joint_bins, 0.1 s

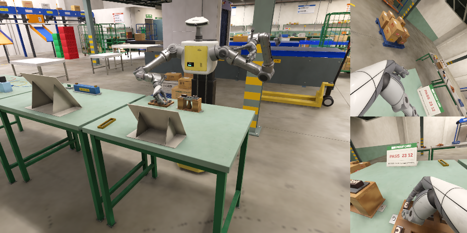R joints 41 46 -45 103 -132 46 -108, 615 -36 31, 0 66 -76, 100 -1 0, 11, tips 15 32 134, 17 70 136, 7 48 74, -11 43 66. L joints -2 63 56 126 -105 86 -65, 461 457 387, 78 -59 -21, -47 -77 42, 104, tips 9 10 133, 25 -112 135, 6 -113 135, -11 -113 131. Torso joints 705. Base. Camera 1902 718 540, -82 -43 -39, -46 89 -2

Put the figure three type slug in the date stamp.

131 129 130 131 130 133 130 0 128 128 128 128 128 128 128 128 127 128 129 127 128 128 128 128 128 128 128 255 128 128 128 128 128 128 128 128 128 128 128 128 128 128 128 128
